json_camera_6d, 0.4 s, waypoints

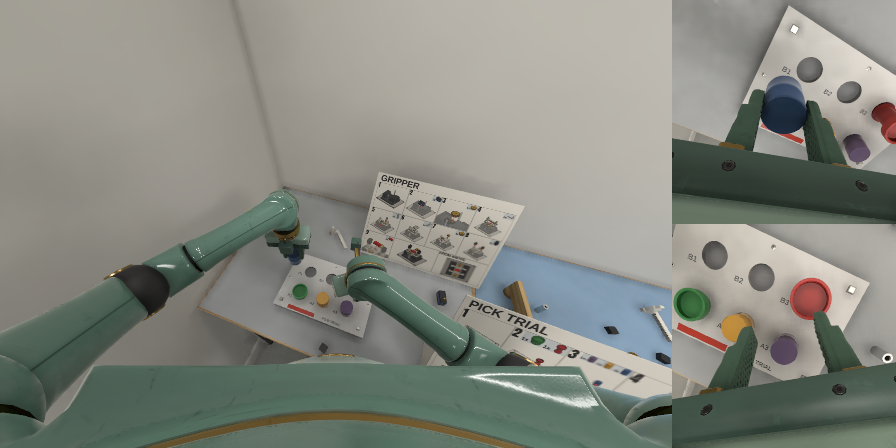R 36 165 629, -11 29 95, 96 -23 18, 55. L -126 90 672, -1 60 80, 100 7 -4, 37. Base. Head 0 53. Camera 737, 0 -60 -80
{"right": {"position": [0.036, 0.165, 0.629], "rotation": [-0.271, -0.929, 0.252, 0.956, -0.229, 0.185], "gripper": 0.055}, "left": {"position": [-0.126, 0.090, 0.672], "rotation": [0.076, -0.796, 0.600, 0.997, 0.066, -0.039], "gripper": 0.037}, "base": [0.000, 0.000, 0.000], "head": [0.002, 0.926]}

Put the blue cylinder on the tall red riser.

{"right": {"position": [0.132, 0.147, 0.598], "rotation": [-0.191, -0.926, 0.327, 0.979, -0.157, 0.127], "gripper": 0.047}, "left": {"position": [-0.034, 0.113, 0.660], "rotation": [0.076, -0.796, 0.600, 0.997, 0.061, -0.045], "gripper": 0.027}, "base": [0.000, 0.000, 0.000], "head": [0.003, 0.925]}
